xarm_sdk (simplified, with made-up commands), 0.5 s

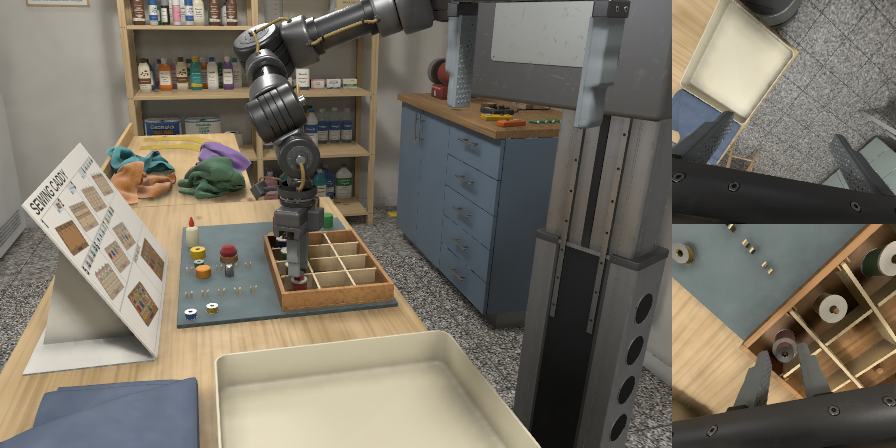R 400 -288 78, 1 0 -100, -81 -59 -1, 31. L 538 245 446, 0 0 -100, 0 100 0, 110. Base. Camera 928 524 505, -57 -75 -34, -80 60 1
right.set_servo_cartesian([399.8, -287.5, 77.6, -179.5, -0.2, -53.8])
right.set_gripper_position(236)
left.set_servo_cartesian([538.3, 245.0, 445.7, -180.0, -0.1, -180.0])
left.set_gripper_position(850)
base.move(0.0, 0.0, 0.0)

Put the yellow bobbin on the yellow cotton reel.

right.set_servo_cartesian([489.6, -317.6, 77.6, -179.9, -0.2, -53.8])
right.set_gripper_position(282)
left.set_servo_cartesian([538.1, 245.0, 445.7, -180.0, 0.0, -180.0])
